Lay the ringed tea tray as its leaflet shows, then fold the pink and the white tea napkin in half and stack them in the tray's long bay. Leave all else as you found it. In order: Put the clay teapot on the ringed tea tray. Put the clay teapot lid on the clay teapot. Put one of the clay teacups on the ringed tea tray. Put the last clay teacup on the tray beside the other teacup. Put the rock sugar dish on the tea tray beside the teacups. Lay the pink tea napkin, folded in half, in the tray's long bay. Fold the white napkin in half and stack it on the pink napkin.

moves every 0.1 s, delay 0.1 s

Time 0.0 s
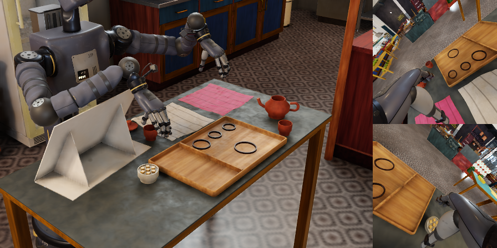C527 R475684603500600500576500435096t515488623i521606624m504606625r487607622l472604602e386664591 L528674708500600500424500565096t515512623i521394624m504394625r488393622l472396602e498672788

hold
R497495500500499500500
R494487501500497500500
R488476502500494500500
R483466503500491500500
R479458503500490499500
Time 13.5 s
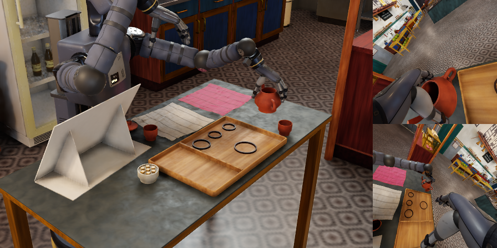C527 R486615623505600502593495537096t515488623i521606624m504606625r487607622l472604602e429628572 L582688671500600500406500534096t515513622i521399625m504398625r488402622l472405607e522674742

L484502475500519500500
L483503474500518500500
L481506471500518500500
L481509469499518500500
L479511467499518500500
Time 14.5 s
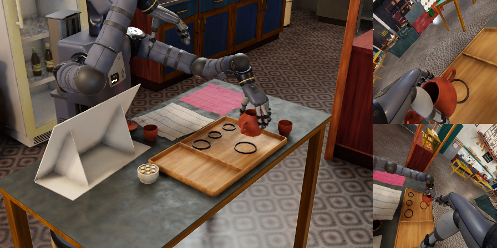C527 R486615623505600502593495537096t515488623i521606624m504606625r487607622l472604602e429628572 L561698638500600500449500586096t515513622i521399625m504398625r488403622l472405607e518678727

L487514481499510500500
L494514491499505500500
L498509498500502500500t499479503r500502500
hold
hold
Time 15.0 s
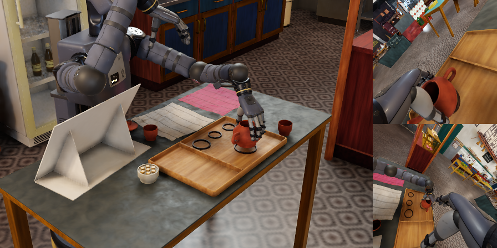C527 R486615623505600502593495537096t515488623i521606624m504606625r487607622l472604602e429628572 L558704633500600500458500591096t515513622i521399625m504398625r488403622l472405607e517680724

hold
Lr500503501
hold
L500498501
hold
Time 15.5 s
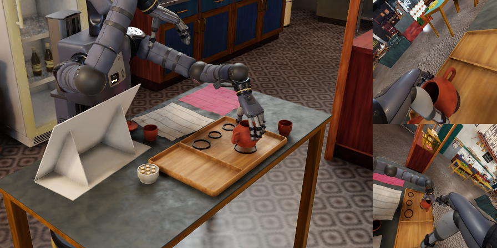C527 R486615623505600502593495537096t515488623i521606624m504606625r487607622l472604602e429628572 L558704633500600500458500591096t515513622i521399625m504398625r488403622l472405607e517680724

Li499521503r500501500
hold
hold
L498504499
L497510498
L498513499
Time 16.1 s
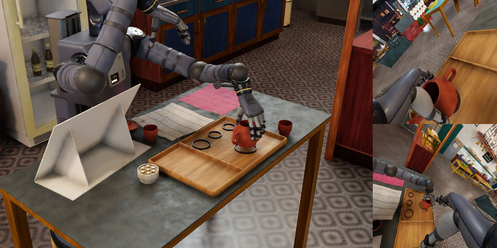C527 R486615623505600502593495537096t515488623i521606624m504606625r487607622l472604602e429628572 L557705633500600500458500591096t515513622i521399625m504398625r487403622l472405607e516682724

L499511500
L500506501
hold
hold
hold
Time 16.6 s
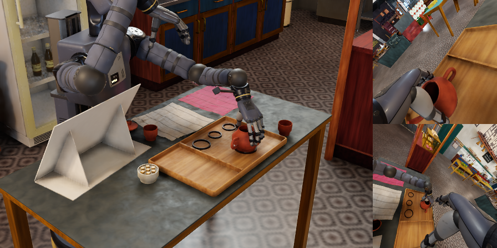C527 R485615623505600502593495537096t515488623i521606624m504606625r487607622l472604602e429628572 L557709633500600500458500591096t515513622i521399625m504398625r487403622l472405607e516683724

hold
L499500500t499484503i499516503m500508501
Lt500495501i500505501m500503500r500501500
Lt500501500i500499500m500499500r500499500l500499500
Lt500502500i500498500m500498500r500498500l500498499
L500500500t500502499i500497499m500497500r500496500l500497498
Lt500503499i500497499m500496499r500495500l500495498
Lt500508495i500487493m500489494r500485495l499485491
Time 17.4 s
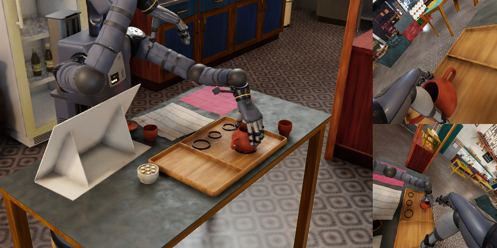C527 R485615623505600502593495537096t515488623i521606624m504606625r487607622l472604602e429628572 L557709632500600500458500591096t515517621i521397625m504395625r487400622l473404607e516683724

Lt498508495i500479488m500488494r500485494l500484491
Lt498505496i500487492r500487494
Lt499501499i500495496
Lt499499500r500497498l499495496
Lt500499500m500499499
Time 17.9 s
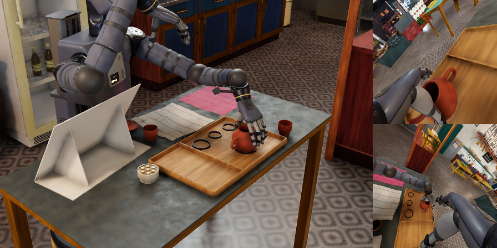C527 R485615623505600502593495537096t515488623i521606624m504606625r487607622l472604602e429628572 L557710633500600500458500591096t514524618i521382617m504383619r487383616l473389597e516683724

Lt502500499
hold
hold
hold
R500498500 L500498500
R500493500e500493500 L500493500e501492501
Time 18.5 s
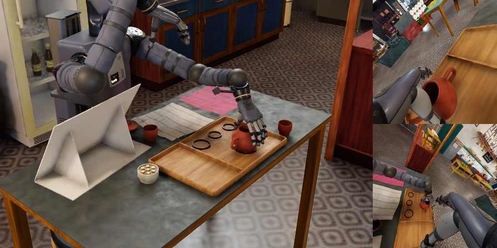C527 R485615623505600502593495537096t515488623i521606624m504606625r487607622l472604602e429628572 L557709633500600500458500591096t516523617i521383617m504382618r487382615l472385594e516683724

R500485500e500485500 L500485500e501484501
R499478501e501479501 L500478501e500479501
R499474501e501476502 L499474501e500477500
R500475501e501476501 L499474500e500477500
R500477500e500477501 L500477500e500478500
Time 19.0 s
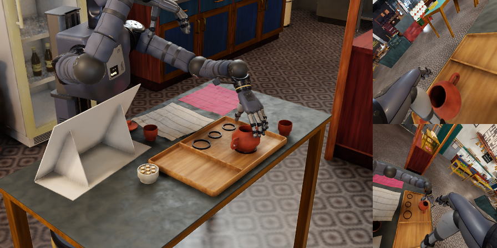C527 R485603623505600502593495537096t515488623i521606624m504606625r487607622l472604602e429617573 L557698633500600500458500591096t516523617i521383617m504382618r487382615l472385594e516672724

R500479500e500479500 L500480500e500480500
R500481500e500481500 L500481500e500481500
R500482500e500482499 L500482500e500482500
R500481500e500481500 L500481500e500481500
R500481500e500481499 L500482500e500481500
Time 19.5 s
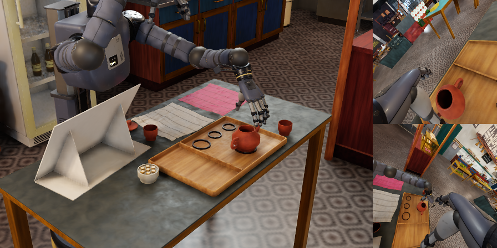C527 R486592623505600502593495537096t515488623i521606624m504606625r487607622l472604602e429606573 L557687633500600500458500591096t516523617i521383617m504382618r487382615l472385594e516662724

R499483500e499482499 L499483500e499482501
R499488500e498486497 L499488500e499485501
hold
hold
hold
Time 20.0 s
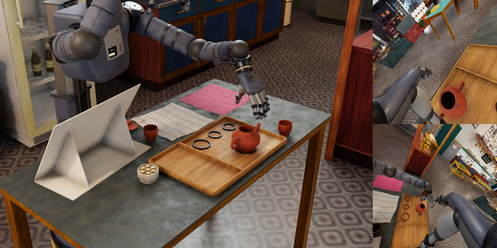C527 R485588623505600502593495537096t515488623i521606624m504606625r487607622l472604602e429601572 L557682633500600500458500591096t516523617i521383617m504382618r487382615l472385594e516656724

hold
hold
L494498504500503500500t499496502i500506503m500505503r500505503l500505504
L486498508500507500500t499488506i500513507m500512507r500512507l500511508
L477497513500512500500m500512506r500512506
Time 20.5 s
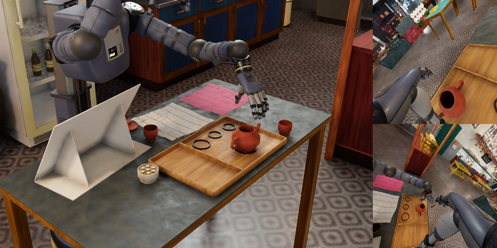C527 R485587623505600502593495537096t515488623i521606624m504606625r487607622l472604602e429601572 L554682634500600500463500593096t515520619i521388620m504387621r487386618l472390598e516657726

L470496517500516500500i500511505m500512504r500512504l501510506
L465495520500519500500t501496502i500510502m500512501r500511501l501508505
L463496520500520500500t500493502i500508501m500513500r500513500
L463495520500520500500t500493501i500513500m500512500r500512500
L463496520500519500500t500493501i500512500m500512500r500512500l500503501
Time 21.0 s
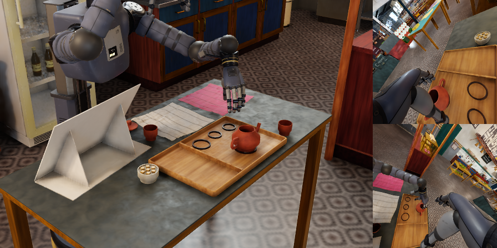C527 R485587623505600502593495537096t515488623i521606624m504606625r487607622l472604602e429601572 L536680644501600499495501600086t515507624i521405625m504407625r487406621l472402606e516662738

L463496520500519500500t500491500i500512500m500512500r500513500l500507503
L463496520501520501500t500487500i500512500m500512500r500512500
L463496520501520501500t500488500i500505500m500505500r500505500l500511503
L462498519500520501500t500488500i500505500m500505500r500505500l500510501
L462501518500520500500t500498500i500501500m500501500l500511500
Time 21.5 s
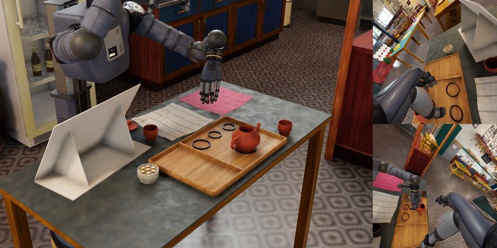C527 R485587623505600502593495537096t515488623i521606624m504606625r487607622l472604602e429601572 L516678655501600499531501595057t515491624i521420625m504420625r487420622l473415609e515665747

L462502518500519500500t500494500i500506500m500503500
L461505517501519500500t500498500i500503500r500501500l500502500
L461507516501520500500t500495500l500501500
L461509515500520501500t500498500i500501500
L461511514500519501500t501487498i500506499m500503499
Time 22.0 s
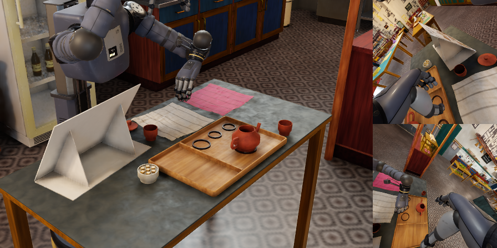C527 R485587623505600502593495537096t515488623i521606624m504606625r487607622l472604602e429601572 L496681664502600498563500577048t515486624i521424625m504423625r487423622l472421609e512670751

L460514513500519500500t500498500i500499500m500501500
L460516512500520500500m500500501
L459518511500520500500m500499501
L459520510500519500500m500499500
L459522510500519500500
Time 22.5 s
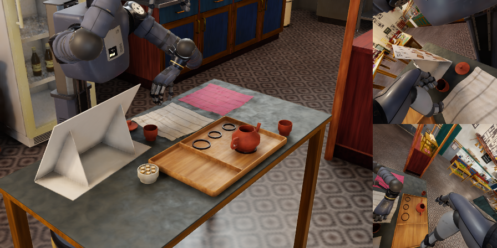C527 R485587623505600502593495537096t515488623i521606624m504606625r487607622l472604602e429601572 L474690670502600498587500550045t515483624i521423625m504424626r487423622l472421609e508676750

L459523510500519500500
L459523510500519500500
L459523510500519501500
L460522509500518500500
L463520508500517500500
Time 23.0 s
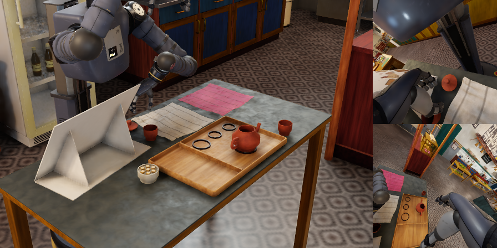C527 R485587623505600502593495537096t515488623i521606624m504606625r487607622l472604602e429601572 L452703676501600497599500516046t515483624i521423625m504423625r487423622l472421609e501683746

L472515506500513500500
L482510504500509500500
L492505503
L498502501500501501500
L500500500
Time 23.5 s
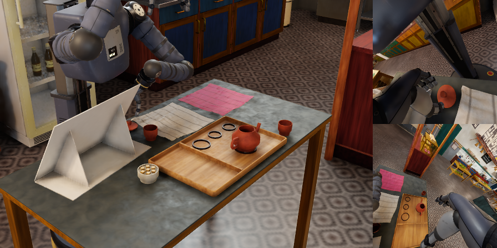C527 R485587623505600502593495537096t515488623i521606624m504606625r487607622l472604602e429601572 L443708678500600497600500502046t515483624i521423625m504423625r487423622l472421609e498686743

hold
L500500500
L500505501
L500511501
L500516502
L500519502
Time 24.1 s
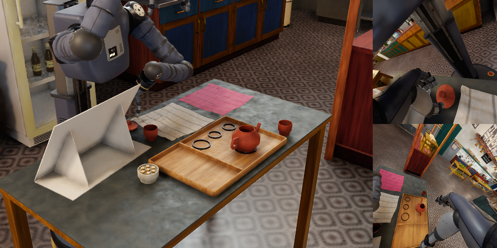C527 R485587623505600502593495537096t515488623i521606624m504606625r487607622l472604602e429601572 L443711678500600497600500502046t515483624i521423625m504423625r487423622l472421609e497687745

L500517502
L500512501
L500506501
hold
L500500500
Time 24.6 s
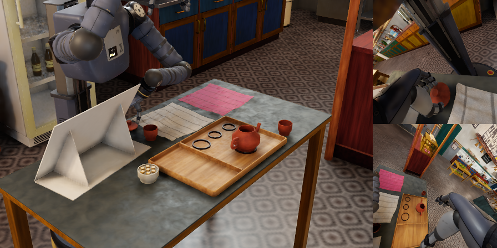C527 R485587623505600502593495537096t515488623i521606624m504606625r487607622l472604602e429601572 L443717679500600497600500502046t515483624i521423625m504423625r487423622l472421609e496688747

Lt500495500i500504500m500504500r500504500l500505500
Lt500488500i500512500m500512500r500512500l500513500
Lt500488500i500512500r500512500l500513500
Lt500489500i500512500m500512500r500512500l500512500
Lt500490500i500508500m500510500r500505500l500505500
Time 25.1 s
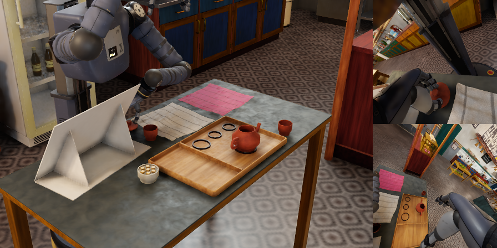C527 R485587623505600502593495537096t515488623i521606624m504606625r487607622l472604602e429601572 L443717679500600497600500502022t515472624i521435625m504435625r487435622l472434609e496688747

Lt500497499i500503499m500501499r500506500l500504500
Lt501494498i500503499m500500499l500502500
Lt501490496i500505498m500500499l500502500
L500499500t501492497i500504498
L500494500t500494499i500505499m500503500r500502500l500502500
